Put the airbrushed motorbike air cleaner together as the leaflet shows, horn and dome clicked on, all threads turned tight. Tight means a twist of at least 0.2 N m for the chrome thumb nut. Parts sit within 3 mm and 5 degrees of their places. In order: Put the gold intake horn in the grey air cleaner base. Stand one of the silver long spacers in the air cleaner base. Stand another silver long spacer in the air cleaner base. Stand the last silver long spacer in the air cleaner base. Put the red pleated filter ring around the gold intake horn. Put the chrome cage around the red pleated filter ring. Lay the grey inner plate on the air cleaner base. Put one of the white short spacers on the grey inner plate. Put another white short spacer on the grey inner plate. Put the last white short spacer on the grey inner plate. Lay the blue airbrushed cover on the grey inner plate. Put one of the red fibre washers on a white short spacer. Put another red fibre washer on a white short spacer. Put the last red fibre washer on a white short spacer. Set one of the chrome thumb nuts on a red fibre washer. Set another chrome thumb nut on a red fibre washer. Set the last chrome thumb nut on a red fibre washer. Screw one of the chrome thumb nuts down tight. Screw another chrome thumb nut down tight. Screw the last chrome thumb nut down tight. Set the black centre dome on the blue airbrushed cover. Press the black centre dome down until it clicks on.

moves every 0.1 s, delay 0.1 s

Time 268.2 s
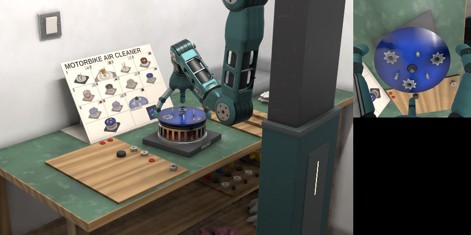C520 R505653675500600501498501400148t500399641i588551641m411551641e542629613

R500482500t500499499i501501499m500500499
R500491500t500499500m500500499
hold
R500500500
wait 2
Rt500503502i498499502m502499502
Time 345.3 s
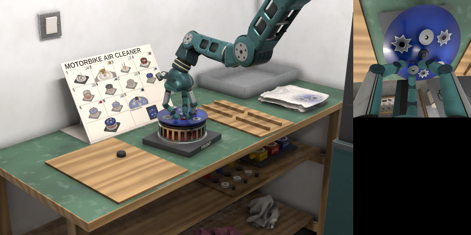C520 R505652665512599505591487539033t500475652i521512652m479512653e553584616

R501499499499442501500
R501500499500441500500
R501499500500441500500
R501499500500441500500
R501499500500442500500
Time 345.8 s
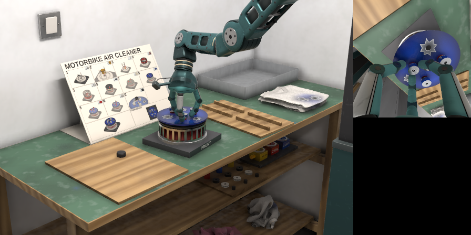C520 R506652665502599512513488598033t500475652i521512652m478512653e546575624

R501500500500442500500
R501500501500441500500
R501500501500441500500
R501500502500441500500
R501500501500441499500
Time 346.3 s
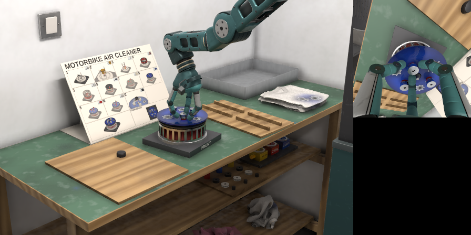C520 R506652665490599508422487561033t500475652i521512652m478512653e540571625

R500500501500442499500
R500500501500442500500
R500500501500441500500
R500500501501441500500
R499500501501441500500
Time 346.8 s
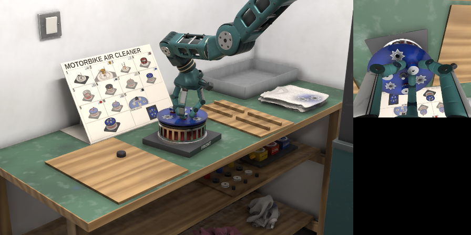C520 R506652666488599495407487464033t500475652i521512652m478512653e542578616

R499500501500442500500
R499500501500442500500
R499500500500442500500
R499501499500441501500
R499501499500441501500
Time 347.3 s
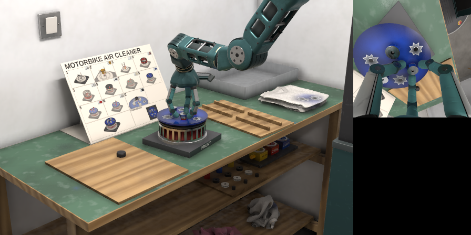C520 R506652666498599487484487402033t500475652i521512652m478512653e550586609

R500502499501445500500
R500501499501464500500
hold
hold
hold
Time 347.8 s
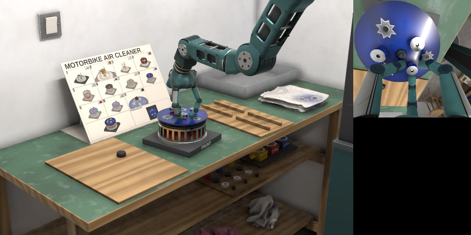C520 R505652665507599490554488417033t500475652i521512652m478512653e555589607

R500500500500501500500t500504500i496498500m506497499
R501500500500502500500
R501500501500505500500t500504500i496498500
R500500501500511500500t500504500i496498500m504498500
R500500501500529500500t500504500i496498500m500500499
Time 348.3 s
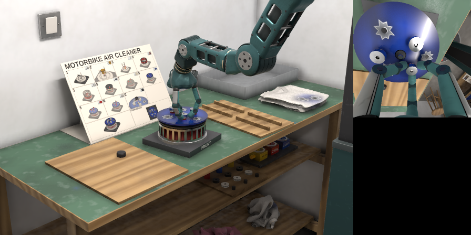C520 R506652666506599489549488414025t500479652i518510652m482510653e555589607

R501500501500547500500t500499500i496498500m500500499
R502500501500557500500t500503499i497498499m505497498
R501500501500558500500t500510496i489493494m514492494
R501500501500559499500t500516492i481489488m522487488
R501500501500559499500t500517491i478487485m525486485
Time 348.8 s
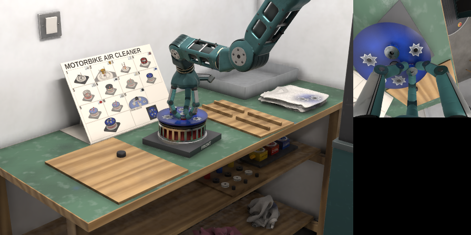C520 R506653665495599488467487406020t500482652i515509652m483510652e550587609

R502499501500559499500i479488486
R502499500500559500500
R502499500500559500500t500515492
R502499500499559499500
R502499500499559499500
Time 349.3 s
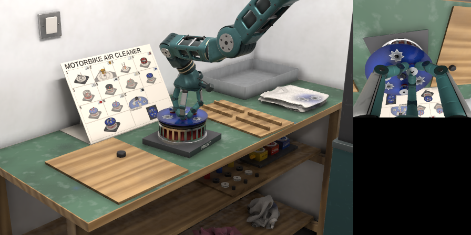C520 R506653665487599498403487480018t500483651i515508652m484509652e542579616

R502499499499560500500
R502499499499559500500
R502499499499559500500
R502499499499559500500
R501499499499560501500
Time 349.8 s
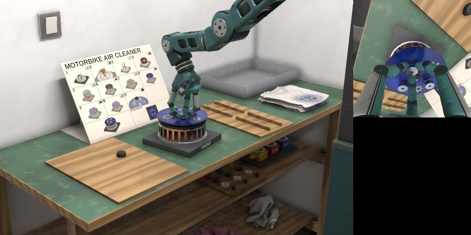C520 R505653665492599510434487574018t500483651i515508652m484509652e539570625

R501499498499559501500
R501499498499560501500
R501499498499559501500
R500499499499559501500
R500499499500559501500
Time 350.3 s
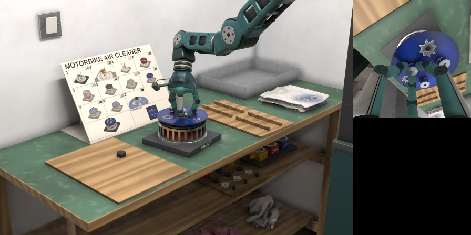C520 R505653665505599512530487595018t500482651i515508652m484509652e546575624

R500499499500560501500
R499499499500559501500
R499499500500559501500
R499499500501559501500
R499499500501559501500
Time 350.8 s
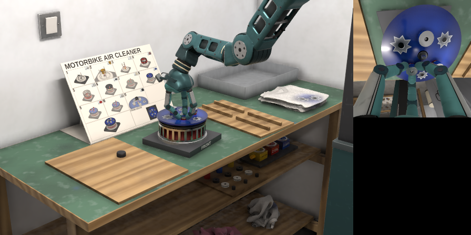C520 R505653666513599502597487522018t500482651i514508652m484509652e553584616

R500499500501559501500
R501499500501556501500
R500499500501536501500
R500499499501515500500
hold
